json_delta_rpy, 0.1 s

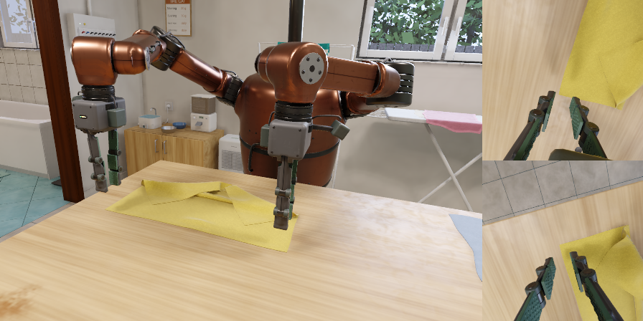R 791 -266 80, 0 0 -100, -100 0 0, 30. L 787 140 81, 0 0 -100, -100 -1 0, 30. Camera 1318 233 366, -89 -31 -33, -34 94 4

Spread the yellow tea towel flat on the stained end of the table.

{"right": {"position": {"x": -4.0, "y": 0.8, "z": -11.1}}, "left": {"position": {"x": -4.8, "y": -0.6, "z": -11.2}}}
